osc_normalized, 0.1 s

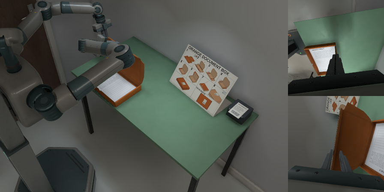R 702 26 1097, 89 -2 -46, -46 0 -89, 28. L 745 180 1002, -2 -31 -95, 100 0 -2, 2. Base. Camera -211 -1143 2223, 48 48 -74, 71 -70 1

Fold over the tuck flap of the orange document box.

[0.026, -0.004, 0.041, -0.011, 0.208, 0.002, 0.56, 0.000, 0.000, 0.000, 0.000, 0.000, 0.000, 1.00, 0.000, 0.000, 0.000]
